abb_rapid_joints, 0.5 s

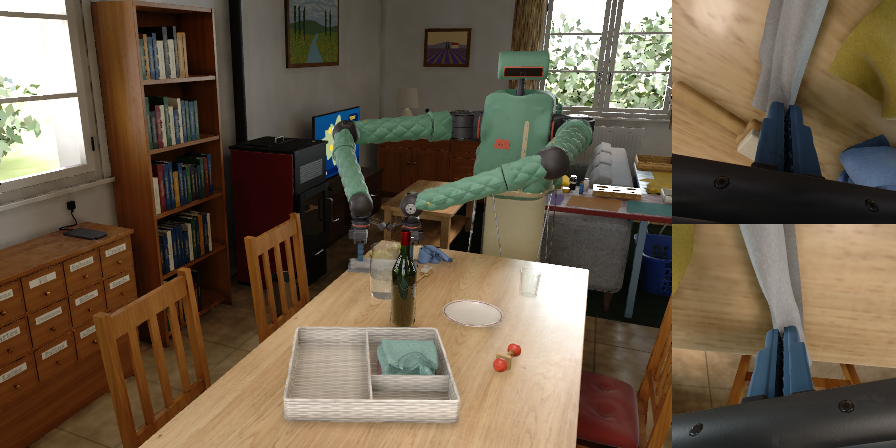R joints 90 56 -113 92 89 -67 -74, 806 -439 55, 0 0 -100, 94 34 0, 3. L joints 87 -1 -110 78 91 -69 9, 743 -264 55, 0 0 -100, -94 -34 0, 3. Torso joints 704. Base. Camera 2655 320 811, -87 -40 -30, -42 91 0
T_ROB_R: MoveAbsJ [89.8,56.3,-112.5,91.8,88.6,-66.8,-73.8], vmax, fine, tool0;
T_ROB_R: g_MoveTo 2.8;
T_ROB_L: MoveAbsJ [87.3,-1.4,-110.3,77.9,90.9,-69.4,9.5], vmax, fine, tool0;
T_ROB_L: g_MoveTo 3.2;
Set_torso [703.5];
Set_base [0.0,0.0,0.0];

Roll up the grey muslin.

T_ROB_R: MoveAbsJ [88.4,51.6,-113.0,85.6,92.5,-73.7,-76.2], vmax, fine, tool0;
T_ROB_R: g_MoveTo 1.8;
T_ROB_L: MoveAbsJ [83.1,-0.5,-106.8,72.7,96.8,-71.0,1.4], vmax, fine, tool0;
T_ROB_L: g_MoveTo 1.4;
